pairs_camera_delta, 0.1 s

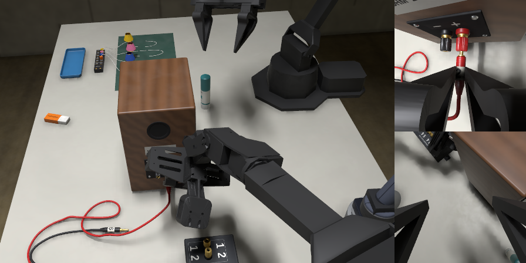R 47 -170 830, -13 99 7, -87 -15 47, 66. L -52 101 798, -42 42 81, 91 23 35, 8. Camera 688, -1 -74 -67

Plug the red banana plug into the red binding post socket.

R: position x=+0 y=+0 z=+0 rotation rx=+0.0 ry=+0.0 rz=+0.0 | L: position x=+0 y=-2 z=+3 rotation rx=+0.3 ry=+0.0 rz=+0.2 grip=-8
